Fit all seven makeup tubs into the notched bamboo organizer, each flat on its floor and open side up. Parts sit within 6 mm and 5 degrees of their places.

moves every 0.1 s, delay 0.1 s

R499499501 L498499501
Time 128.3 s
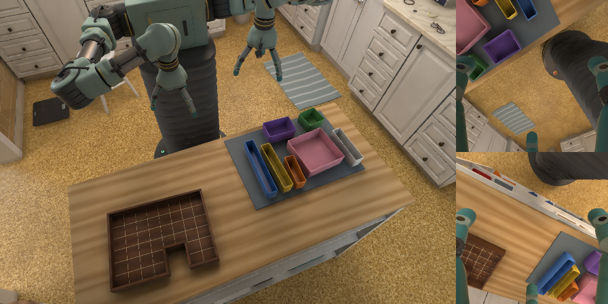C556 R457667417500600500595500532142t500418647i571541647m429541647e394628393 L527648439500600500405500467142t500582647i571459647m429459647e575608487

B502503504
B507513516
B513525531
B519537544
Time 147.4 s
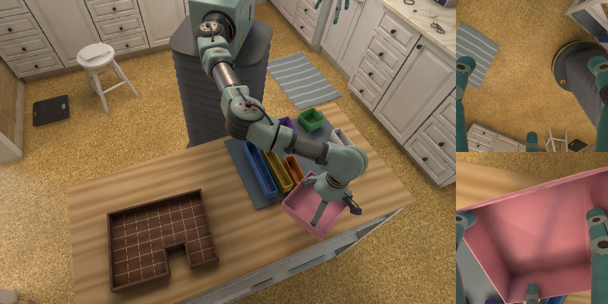C556 R575700340500600500400500497142t500420645i570540649m430541647e511633370 L624676574501600500495500400142t500582647i571459647m429459647e579626628

hold
hold
B497496493
B492489480
B486482465
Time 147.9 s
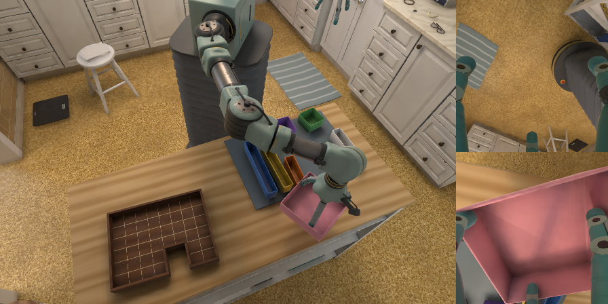C556 R572699338500600499400500499142t500420645i570540649m430541647e509633369 L625676572500600500493500400142t500582647i571459647m429459647e580626627

B481476453
B477470442
B473465434
B471463428
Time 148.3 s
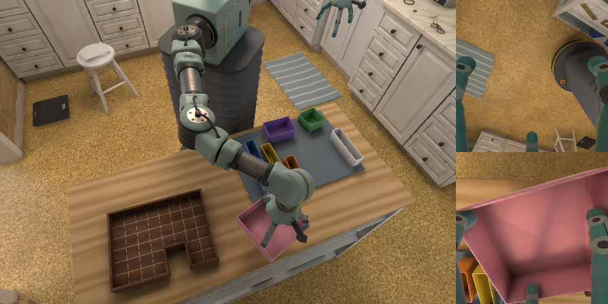C556 R532700320500600499401500514142t500420645i570540649m430541647e479633362 L619676543501600500478500402142t500582647i571459647m429459647e584626608

B470463426
B470464428
R501497504500500500500 B472465432
B475469439
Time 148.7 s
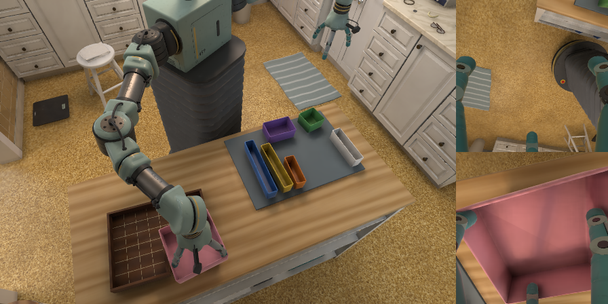C556 R471700305500600500406500535142t500420645i570540649m430541647e429633358 L605675504501600500458501409142t500582647i571459647m429459647e584626576

B479474448
B484480460
R503496503 B490486474
B496494489
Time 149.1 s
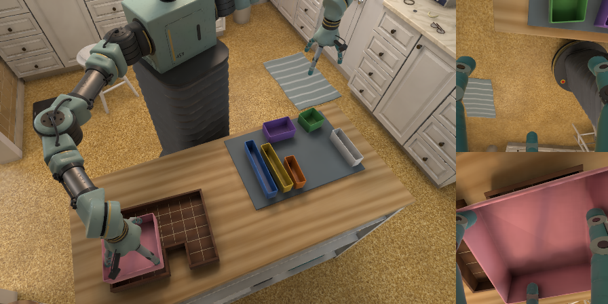C556 R430700304501600500412501548142t500420645i570540649m430541647e393633362 L591675481501600500445501416142t500582647i571459647m429459647e581626552

hold
hold
hold
hold
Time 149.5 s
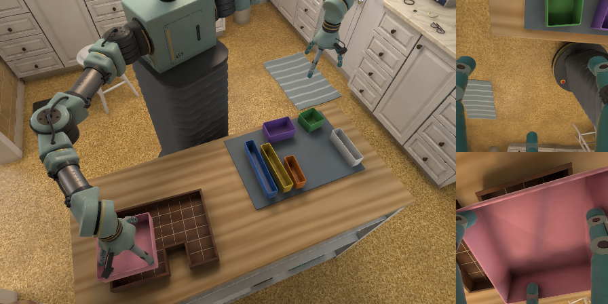C556 R430699304500600500413500549142t500420645i570540649m430541647e389633362 L592676480500600500444500417142t500582647i571459647m429459647e580626549

R495499501
hold
hold
hold
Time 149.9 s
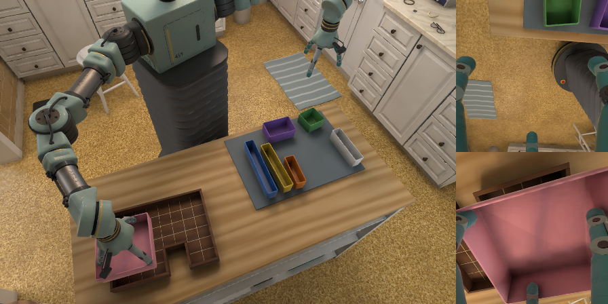C556 R428700304500600500413500549142t500420645i570540649m430541647e389633363 L590675479501600500444500417142t500582647i571459647m429459647e580626549

hold
hold
hold
R501505501
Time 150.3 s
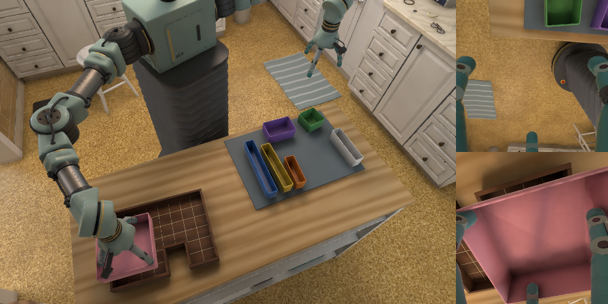C556 R429700304500600500413500549142t500420645i570540649m430541647e389633362 L591676479501600500444500417142t500582647i571459647m429459647e580626549

R503512501
R505517500500499501500
R506518500
R506518500
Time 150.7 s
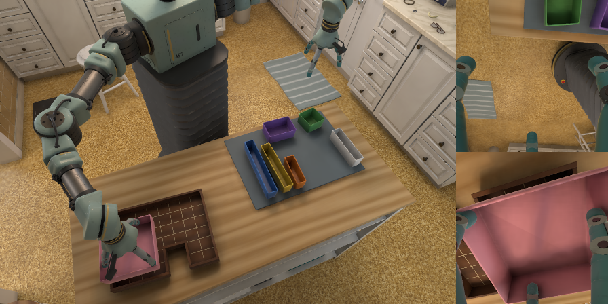C556 R430705303499600500412500548142t500420645i570540649m430541647e391635362 L591676480501600500444500417142t500582647i571459647m429459647e580626549

R504518501
R502517501500500500500
R500517501
R500516501
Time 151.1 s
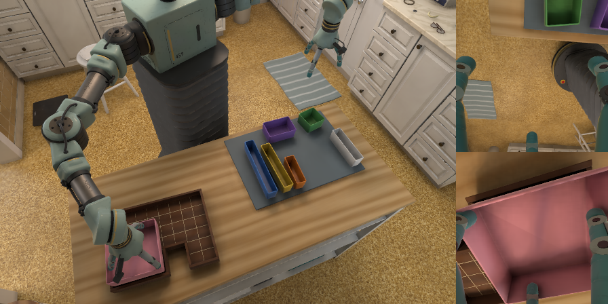C556 R432712303499600500412499548142t500420645i570540649m430541647e393639362 L591676479501600500444500417142t500582647i571459647m429459647e580626549

R499515501
R499512501
R499510501
R500505501
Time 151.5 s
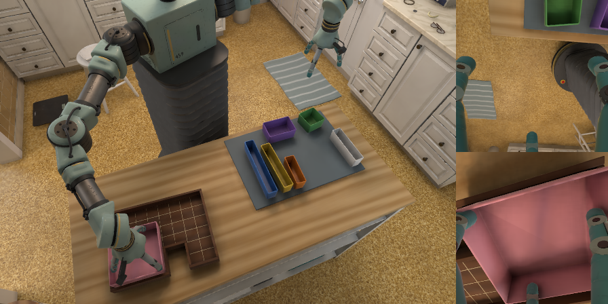C556 R431718303499600500412499548142t500420645i570540649m430541647e395642361 L591676479501600500444500417142t500582647i571459647m429459647e580626549

hold
hold
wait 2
Rt500507502i494497498m506496500
Ri491495498m508494500
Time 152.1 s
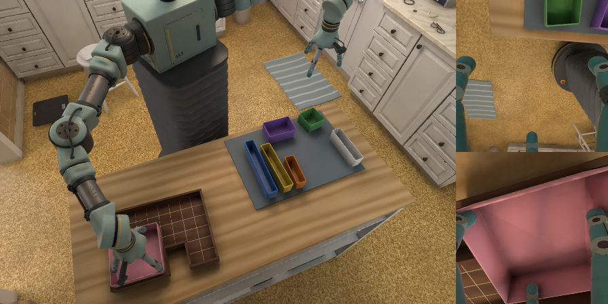C556 R432719303499600500412499548142t500420645i570540649m430541647e395643361 L591676480501600500444500417142t500582647i571459647m429459647e580626549

hold
R499499502i498499499m503498500
Ri500500499m501499499
Rt500501500
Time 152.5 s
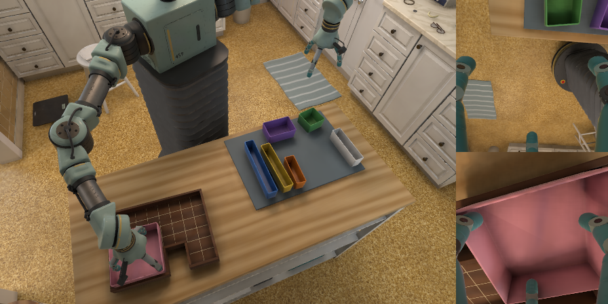C556 R432719303499600500412499548128t500427647i562536647m438536647e395643361 L591676480501600500444500417142t500582647i571459647m429459647e580626549

Rt500499500i499499500m501500500
Rt500515502i480488502m520489502
Rt500502500i499500500m501500500
Rt500499499i504502499m496502499
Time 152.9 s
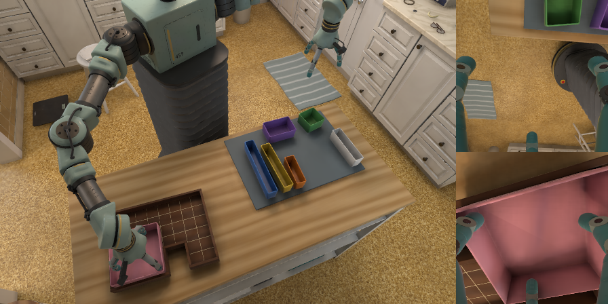C556 R431719303499600500412499548120t500430648i558533647m442533647e395643361 L591676480501600500444500417142t500582647i571459647m429459647e580626549

hold
hold
R500485501t500504500i497498500m503498500
R501472502500499500500t500513500i489494500m510494500
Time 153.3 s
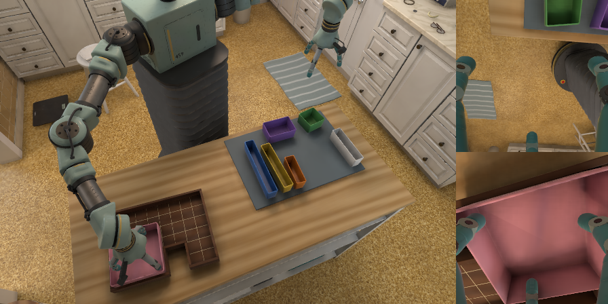C556 R431719303499600500412499548125t500429647i561535647m439535647e395643361 L591676480501600500444500417142t500582647i571459647m429459647e580626549

R508462508500496500500t500513500m510494500
R517462517501493500500i490495500m510494500
R530469527501489500500t500504500i490494500m510494500
R539479535500487500500t500503500i490494500m510494500
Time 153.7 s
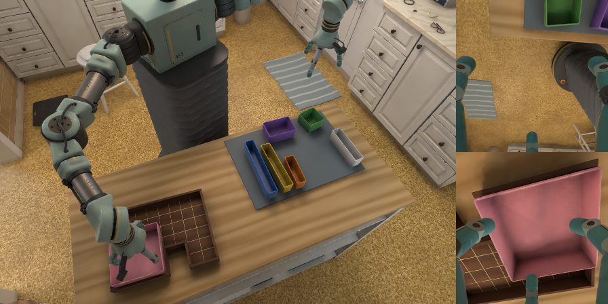C556 R434708305499600500410499544101t500442647i550529647m449529647e393637361 L591676480501600500444500417142t500582647i571459647m429459647e580626549

R545489540500486500500t500505500i490494500m510494500
R547495541500487500500t500507500i490494500m510494500
R547498542501488500500t500509500i490494500m511494500
R547499542501489500500t500509500i489494500m511494500
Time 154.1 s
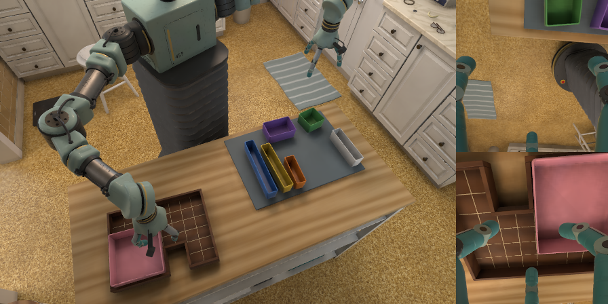C556 R450703318499600500404499529079t500448647i539522647m461522647e395634361 L591676480501600500444500417142t500582647i571459647m429459647e580626549

R547499542501489499500t500512500i489494500m511494500
R547499541500489499500t500512500i489494500m511494500
R546499541500489499500t500512500i489494500m511494500
R546499541500489500500t500513500i489494500m511494500
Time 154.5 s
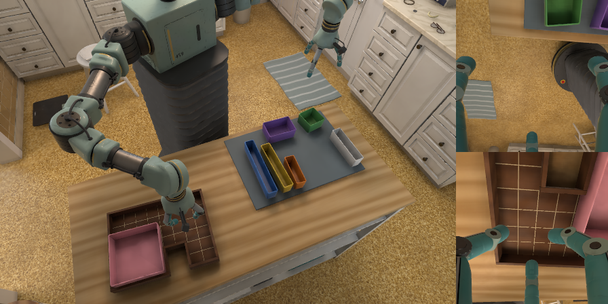C556 R467703333499600500401499515050t500461647i526515647m474515647e403634360 L591676480501600500444500417142t500582647i571459647m429459647e580626549

R546500541501489500500t500513500i495497500m505497500
R547500541501489500500t500513500i495497500m505497500
R546499541500489499500t500504498i493496497m507496497
R546499541500489499500t500514493i479488488m521488488
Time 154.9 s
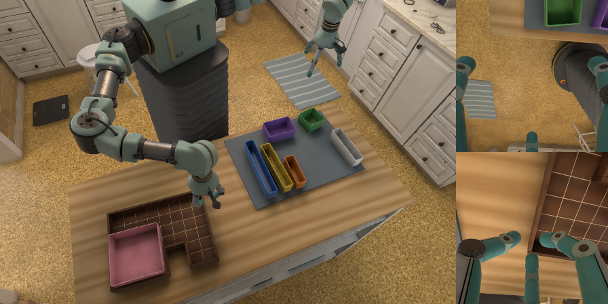C556 R484703348499600500400499501026t500477647i517510647m483510647e416634360 L591676480501600500444500417142t500582647i571459647m429459647e580626549

R546499541500489499500t500504499i496497498m504497498
R546499541500489499500t500513495i488493493m512493493
R546499541500488499500t500495504i508506505m492506505
R546500540500488500500t500496503
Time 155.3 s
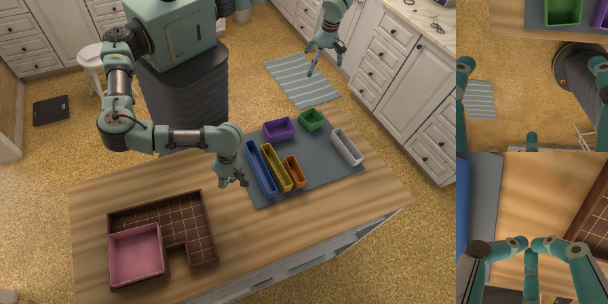C556 R499703361499600500401499489004t500486644i507503642m493503642e432634362 L591676480501600500444500417142t500582647i571459647m429459647e580626549

R545503540501489500500
R542506538500489500500
R534510531500491499500
R524511523500493499500
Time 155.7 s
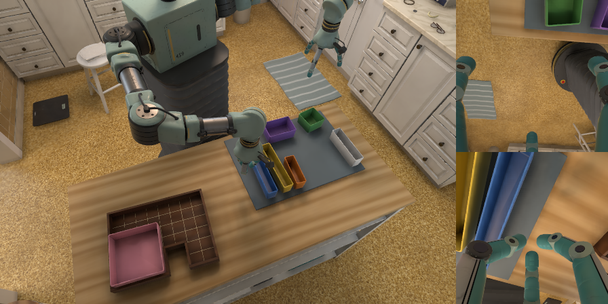C556 R519705377499600500404499473017t500483646i514508646m486508646e450635368 L591676480501600500444500417142t500582647i571459647m429459647e580626549

R512508512
R504504505
hold
hold
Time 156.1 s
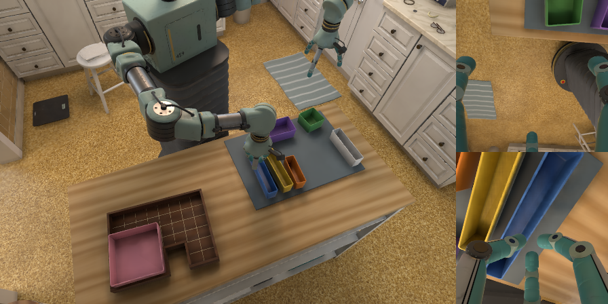C556 R525708383499600500406500467017t500483646i514508646m486508647e457637372 L591676480500600500444500417142t500582647i571459647m429459647e580626549

hold
R499508500
R499517499
R498523499
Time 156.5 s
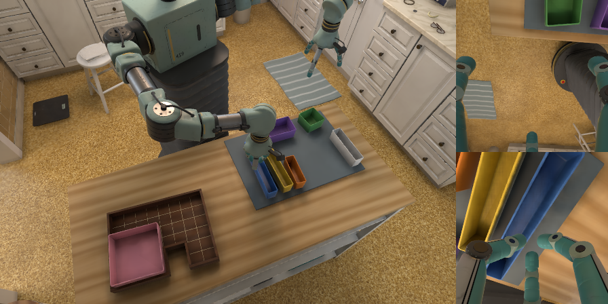C556 R526709383500600500406500467017t500483646i514508646m486508647e457638372 L591676480501600500444500417142t500582647i571459647m429459647e580626549

R498520499
R498513500
hold
hold
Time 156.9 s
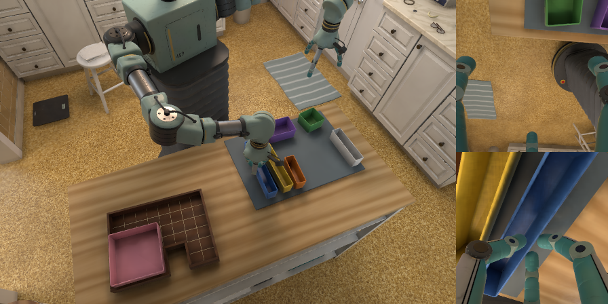C556 R526717383500600500406500467017t500483646i514508646m486508647e457643372 L591676480500600500444500417142t500582647i571459647m429459647e580626549

hold
hold
R498499500
hold
R497499499
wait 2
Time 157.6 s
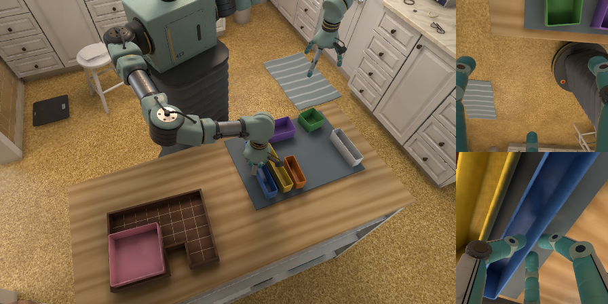C556 R525717383500600500406500467017t500483646i514508646m486508647e457643372 L591676480500600500444500417142t500582647i571459647m429459647e580626549

hold
Rt500504500i497498500m504498500
Rt500505500i496498500
Rt500505500i496497500m504497500
Rt500505500i496497500m505497500
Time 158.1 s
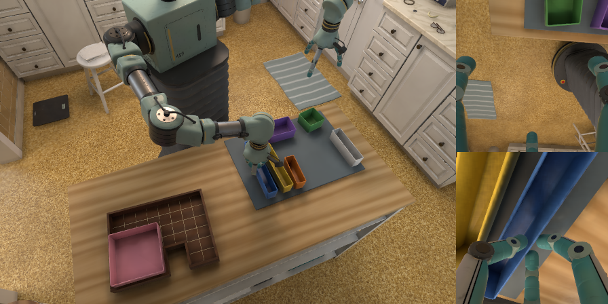C556 R525717383500600500406500467012t500486647i512507647m488507647e457643372 L591676480500600500444500417142t500582647i571459647m429459647e580626549

Rt500499500i496497500
Rt500499500i495497500m505497500
Ri495497499m500500499
Rt500508497i492495495m508495495
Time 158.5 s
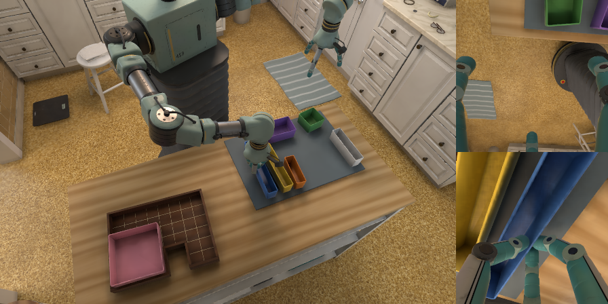C556 R525717383500600500406500467005t500487647i508505647m492505647e457643372 L591676480500600500444500417142t500582647i571459647m429459647e580626549

Rt500521488i477487481m524486481
Rt500531478i466481465m535480466
R498497501t500532475i464479460m536479460
R498485501t500531476i465480461m536479461
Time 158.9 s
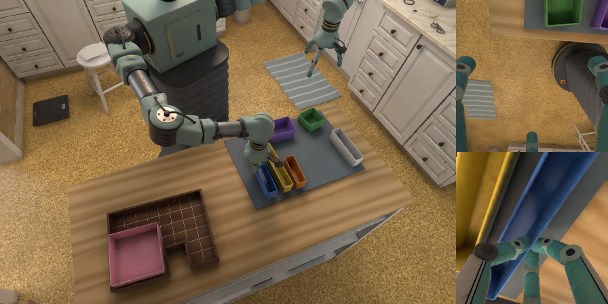C556 R525717382500600500406500467000t500490646i505503645m495503645e457643372 L591676480500600500444500417142t500582647i571459647m429459647e580626549

R498471500t500531477
R498459500m535479462
R496456498
R485461487
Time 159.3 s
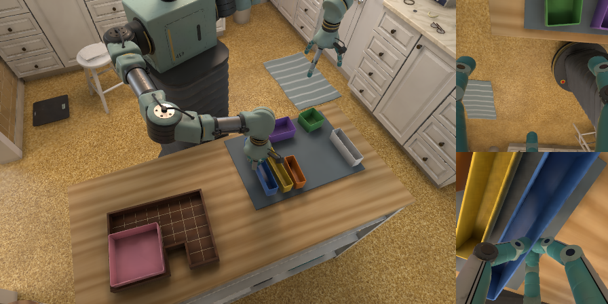C556 R525709382500600500405500467000t500491645i505503645m495503645e456638371 L591676480500600500444500417142t500582647i571459647m429459647e580626549

R472469473
R460481461500501500500
R454491455
R452497453500501500500
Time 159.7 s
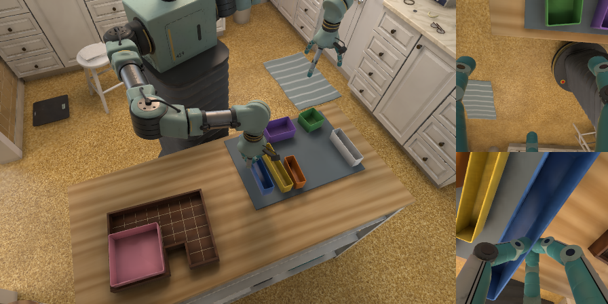C556 R517698375500600500405500467000t500491645i505503645m495503645e447630367 L591676480500600500444500417142t500582647i571459647m429459647e580626549

R452499453500501500500
R452499453
R453499453500501500500
R453498453
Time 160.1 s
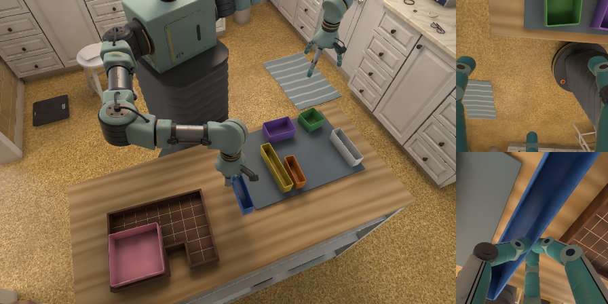C556 R500698357500600500405500469000t500491645i505503645m495503645e430629362 L591676480501600500444500417142t500582647i571459647m429459647e580626549

R452499453499502500500
R452502454
R454505456
R462510464500501500500
